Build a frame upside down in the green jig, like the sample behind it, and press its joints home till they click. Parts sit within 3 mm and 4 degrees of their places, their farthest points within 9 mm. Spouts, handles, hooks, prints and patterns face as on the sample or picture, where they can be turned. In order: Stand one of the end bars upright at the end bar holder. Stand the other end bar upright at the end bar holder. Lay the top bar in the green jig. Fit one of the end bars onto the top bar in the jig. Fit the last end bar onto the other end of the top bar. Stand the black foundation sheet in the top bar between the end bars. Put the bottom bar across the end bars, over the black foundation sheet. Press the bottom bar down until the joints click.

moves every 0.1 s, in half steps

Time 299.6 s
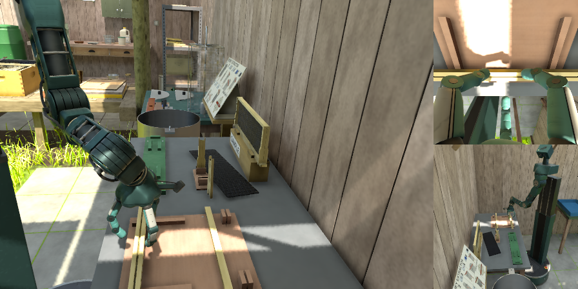C523 R462622398500600500464500407066t500459653i535520652m464521652e413558432

R501506502t500503500i498499500m502499500
R500514503t500505500i496498500m504498500
R500528503
R500540503t500506499i493496499m507496499
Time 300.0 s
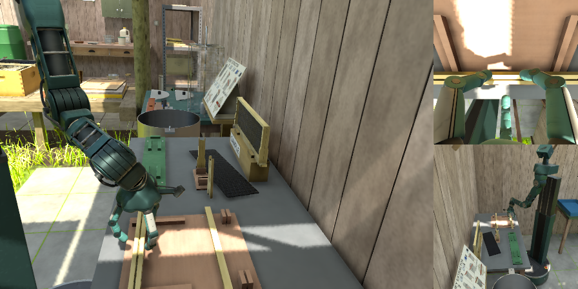C523 R462626399500600500464500407058t500463653i532519652m467519652e413558432

R500538500498500501500t500501500i499499500m502499500
R500532500
R500522500
R500512500
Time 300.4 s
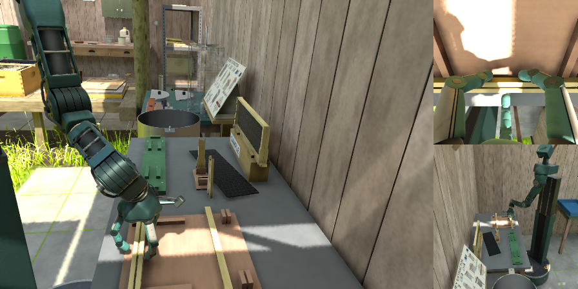C523 R462633399499600500464499407055t500464653i531518652m469518652e414557431

R500504500
hold
hold
Rt500510500i493496501m506497502
hold
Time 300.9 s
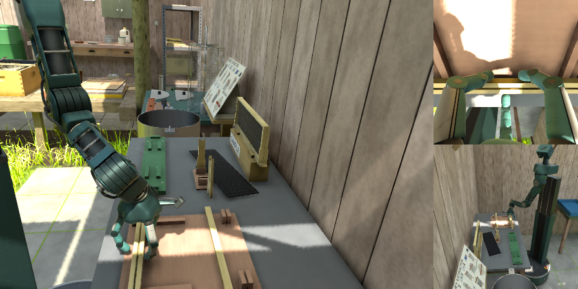C523 R462633399500600499464499407048t500469653i528516653m471517654e414557430

Ri492496500m507496501
Rt500503500m509495499
Rm509495498
Rt500501500
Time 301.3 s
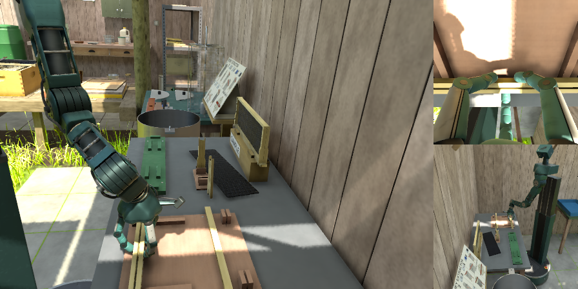C523 R462633399500600499464499407035t500474653i523513653m479512654e414557430

Rt500502500i498499500m510494497
Rt500503499i497498499m511494496
Ri496498499m511494496
Rt500504498i495497499m512493495
Ri494497498m513493494
Rt500505498i493496498
R500498500
R500492500
R500484500
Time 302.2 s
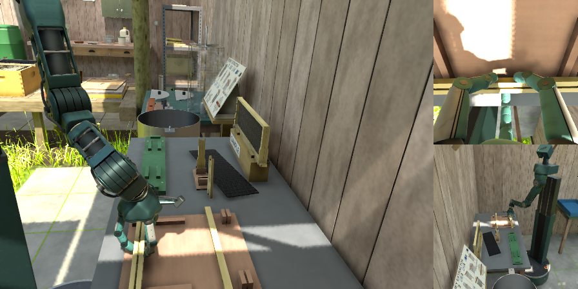C523 R462632399500600499464499407033t500474652i522513653m479512654e414557431

R500474500
R500466500
R500470500
R500480500
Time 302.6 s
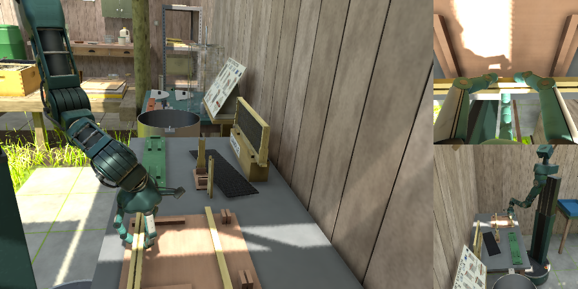C523 R462626399500600499464499407033t500474652i522513653m479512654e413558432

R500490500
hold
hold
R497498513
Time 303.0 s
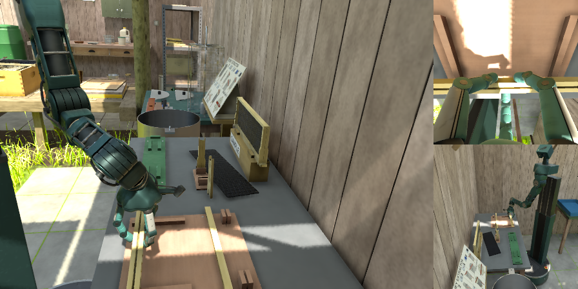C523 R462625399499600499464499407033t500474652i522513653m479512654e413558432

R496496527
R492492550
R492488572
R488488593
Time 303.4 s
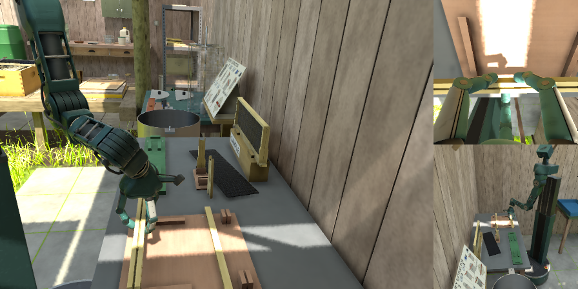C523 R460623411500600499464499407033t500474652i522513653m479512654e408561440

R487486604
R487488607
R487490607
R488492608
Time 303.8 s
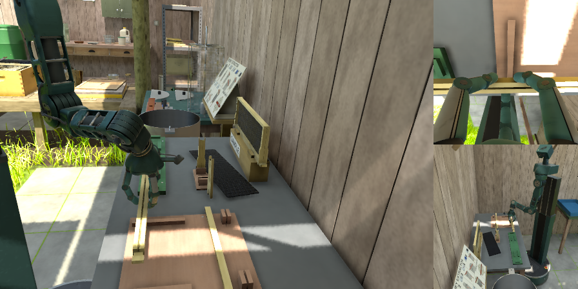C523 R458621434499600499464499407033t500474652i522513653m479512654e398566454

R488492608
R487494607
R487496607
R488498608
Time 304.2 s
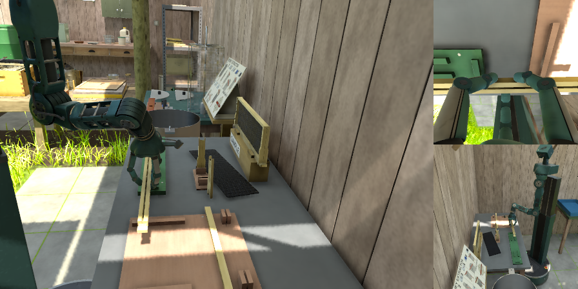C523 R455619458499600499464498407033t500474652i522513653m479512654e387567461

R488500608
R487502607500502497500
R487504607
R488504608500500500500
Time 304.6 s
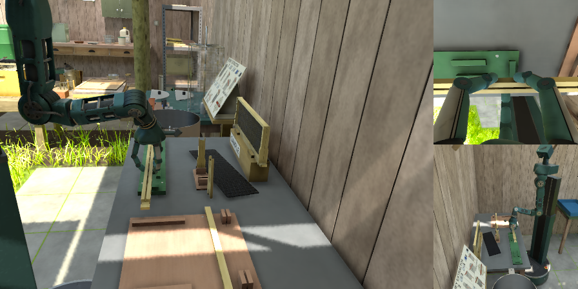C523 R452620478500600498463498407033t500474652i522513653m479512654e380566460

R488506608
R491510609
R490512607
R490512607
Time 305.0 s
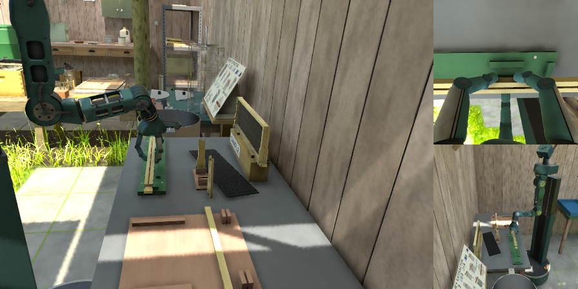C523 R449622505500600498463498407033t500474652i522513653m479512654e384567459

R488514608502500499500
R490516604
R491520596
R494520578
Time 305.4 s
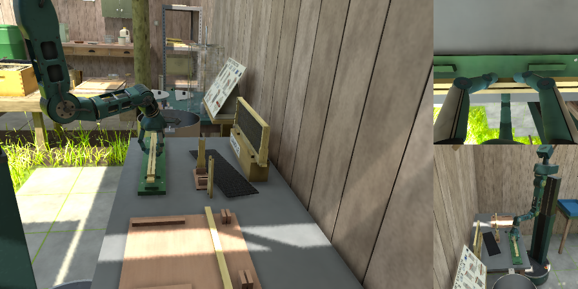C523 R447626526500600498463498407033t500474652i522513653m479512654e392566464

R495520553
R497516528
R500510510
R501504502
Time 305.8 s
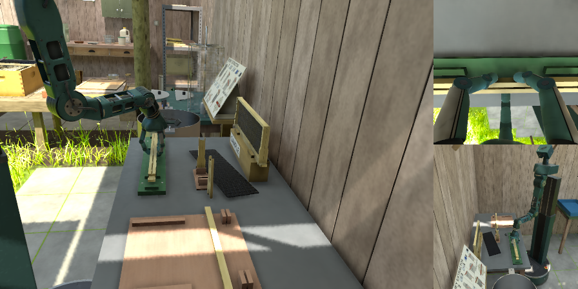C523 R446629532500600498463498407033t500474652i522513653m479512654e395566468

hold
R500500500
hold
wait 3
R500502500
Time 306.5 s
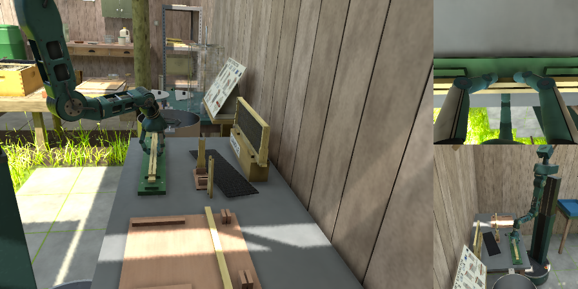C523 R446629532500600498463498407033t500474652i522513653m479512654e395566468

R500506500499500498500
R500510500
R500514500
R500516500
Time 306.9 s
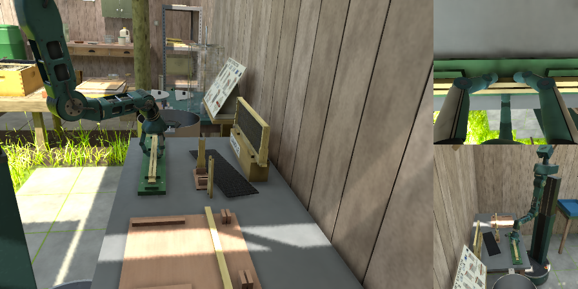C523 R446632532501600497463498407033t500474652i522513653m479512654e395566468

R500516500
R500514500
R500510500
hold
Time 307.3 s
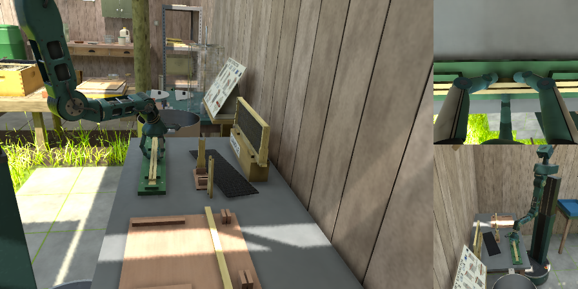C523 R446634532501600498463498407033t500475652i522513653m480512653e395566469

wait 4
Rt500500501i500500499m502499500
R499500498t500501500i499500500m501500500
Rt500499500i501500500m499500500
Rt500498499i501501500m499500499
Rt500497500i502501500m499501500
Rt500497500i503502500m498501500
R500500500t500491500i508504500m490506499
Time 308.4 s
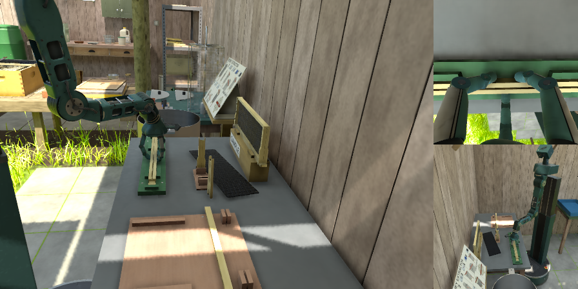C523 R446634532501600498463498407038t500472652i524514653m477513654e395566468

Rt500491500i508505499m488507498
Rt500494500i505503500
Rt500501500i501500500m499501500
R500492500t500501500i499500500m501499500
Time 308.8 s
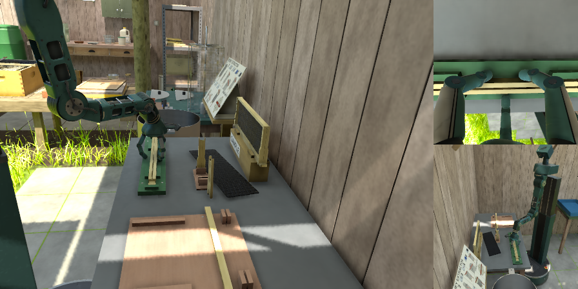C523 R446634532501600498463498407057t500464652i531518653m467519652e395566468

R500480500
R506464498500502500500
R515448496500504500500
R531438487500510500500
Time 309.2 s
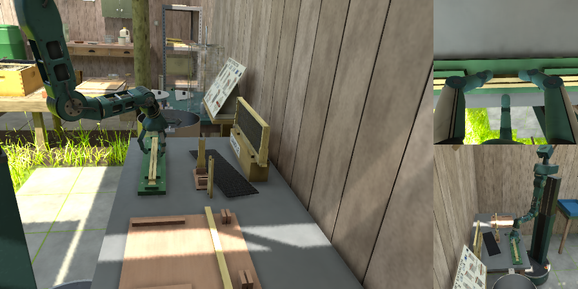C523 R448627531501600498462498407055t500464652i531518653m468518652e395566468

R549434481500516500500
R567440474500520500500
R579448466500524500500
R589452463500528500500
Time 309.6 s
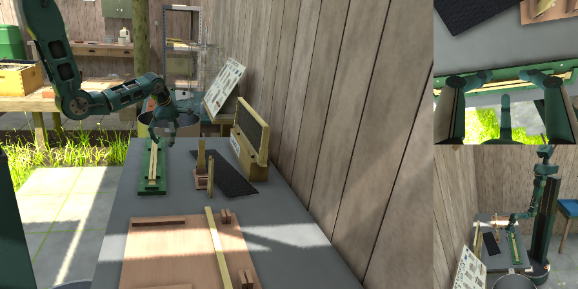C523 R461614526501600498449499414055t500464652i531518653m468518652e400565471

R590452462500528500500
R589452463500528500500
R587454464502528499500
R581458467502524499500
